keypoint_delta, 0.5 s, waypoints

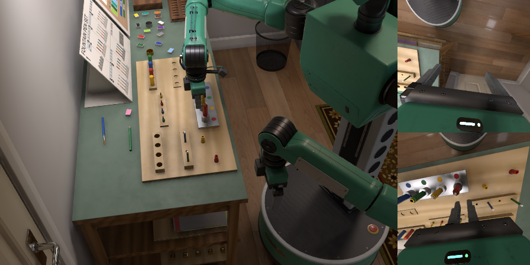R -43 1096 1155, 0 100 0, 13 0 -99, 17. L 156 986 702, 0 100 0, 13 0 -99, 110. Base. Camera 1230, -3 73 68, 100 4 0

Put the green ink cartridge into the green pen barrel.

R467524333500501500500501500 L501500500500499500500499500 B500500500
